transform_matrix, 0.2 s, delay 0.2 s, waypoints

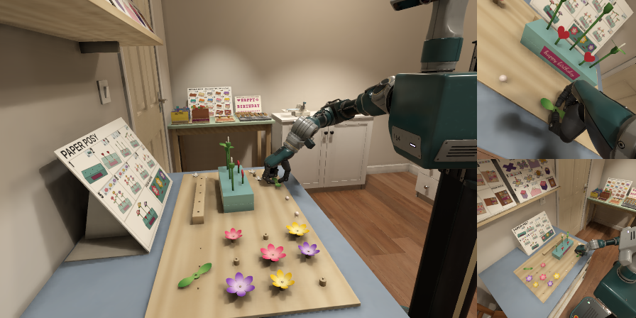R 423 -178 10, 0 0 -100, 98 19 0, 3, tips 17 33 107, 18 59 108, 7 43 68, -9 41 61, -22 40 56. Base. Camera 490 691 404, 7 -94 -32, -100 -7 -3
matrix: -0.192 0.981 -0.005 0.423 0.981 0.192 0.003 -0.178 0.004 -0.004 -1.000 0.010; gripper: 0.003; thumb: 0.017 0.033 0.107; index: 0.018 0.059 0.108; middle: 0.007 0.043 0.068; ring: -0.009 0.041 0.061; little: -0.022 0.040 0.056
base: 0.000 0.000 0.000

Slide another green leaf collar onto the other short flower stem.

matrix: -0.192 0.981 -0.010 0.427 0.981 0.192 -0.004 -0.173 -0.002 -0.011 -1.000 0.054; gripper: 0.000; thumb: 0.017 0.035 0.105; index: 0.018 0.055 0.107; middle: 0.006 0.043 0.069; ring: -0.010 0.041 0.061; little: -0.021 0.040 0.056
